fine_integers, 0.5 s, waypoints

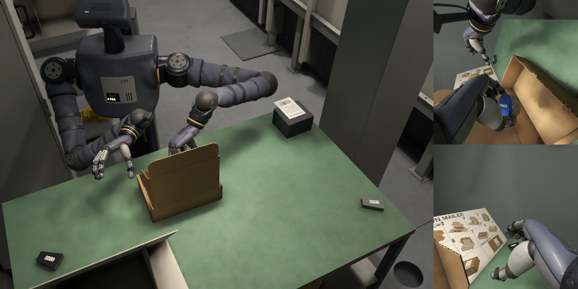R 532 40 174, 86 10 -49, 36 -81 47, 83, tips 15 -2 124, 21 95 126, 4 96 126, -13 97 122, -27 94 107. L 463 247 131, 48 13 -87, -25 97 0, 27, tips 15 -17 124, 15 -73 125, 6 -46 62, -10 -42 56, -22 -41 51. Base. Camera 1373 320 1150, -70 3 -71, 4 100 0
53231,3990,17411,23880,8435,14370,8298,1515,-233,12425,2116,9530,12565,434,9600,12567,-1299,9663,12154,-2736,9375,10747,46268,24749,13150,-3330,26039,922,2728,1524,-1678,12449,1507,-7259,12516,612,-4554,6244,-1003,-4226,5597,-2182,-4116,5088,0,0,0

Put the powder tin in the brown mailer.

53198,3973,17429,23879,8438,14379,8299,1546,-237,12426,2114,9546,12562,436,9616,12568,-1297,9679,12153,-2820,9716,10584,50992,18284,12508,-1314,26143,297,1201,1707,-4276,11845,1822,-4804,11799,614,-4562,6245,-1015,-4246,5578,-2142,-4118,5080,5,0,-4
